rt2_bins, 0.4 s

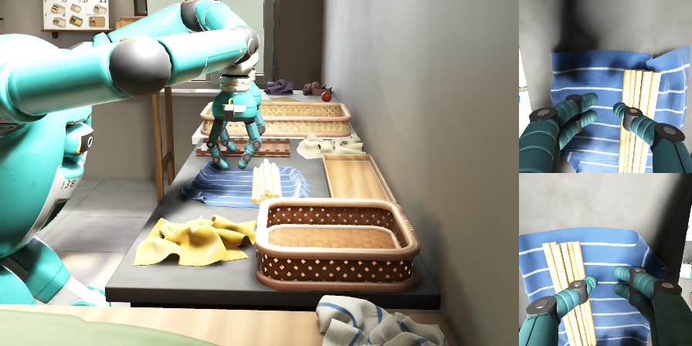R 505 -92 78, -3 -1 -100, -100 1 3, 19, tips 0 -19 146, 12 18 147, -12 17 147. L 508 64 77, -3 0 -100, 100 -1 -3, 18, tips 0 18 145, 12 -17 147, -12 -17 146. Base. Camera 609 -1269 391, -4 96 -27, 100 4 0

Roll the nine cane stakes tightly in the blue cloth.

0 191 124 127 128 134 128 221 128 129 128 128 127 128 128 127 128 186 130 126 128 133 128 233 128 124 127 128 131 127 128 131 127 128 128 128
